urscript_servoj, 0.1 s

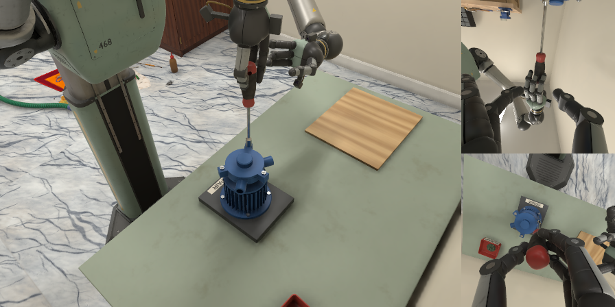R joints 138 -4 -116 83 -70 53 59, 487 51 361, -4 -4 -100, -41 91 -2, 23, tips 0 -23 144, 23 9 147, 0 19 146, -23 8 147. L joints 84 72 -119 104 40 60 1, 483 181 315, 1 -98 21, 100 1 0, 48, tips 0 34 145, 23 -101 131, 0 -32 147, -23 -103 129. Torso joints 745. Base. Camera 869 -401 761, -48 49 -73, 75 66 -5
servoj([2.4157, -0.0670, -2.0270, 1.4521, -1.2291, 0.9265, 1.0380]) # right
rq_move(208) # right
set_thumb([0.000, -0.023, 0.144]) # right
set_index([0.023, 0.009, 0.147]) # right
set_middle([0.000, 0.019, 0.146]) # right
set_ring([-0.023, 0.008, 0.147]) # right
servoj([1.4747, 1.2528, -2.0716, 1.8185, 0.7045, 1.0422, 0.0238]) # left
rq_move(158) # left
set_thumb([0.000, 0.034, 0.145]) # left
set_index([0.023, -0.101, 0.131]) # left
set_middle([0.000, -0.032, 0.147]) # left
set_ring([-0.023, -0.103, 0.129]) # left
set_torso([0.745])
set_base([0.000, 0.000, 0.0000])

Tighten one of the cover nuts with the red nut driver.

servoj([2.4054, -0.0625, -2.0155, 1.4483, -1.2417, 0.9190, 1.0884]) # right
rq_move(238) # right
set_thumb([0.000, 0.010, 0.128]) # right
set_middle([0.000, -0.026, 0.117]) # right
set_ring([-0.023, -0.004, 0.142]) # right
servoj([1.4738, 1.2524, -2.0712, 1.8176, 0.7054, 1.0426, 0.0246]) # left
rq_move(159) # left
set_index([0.023, -0.103, 0.129]) # left
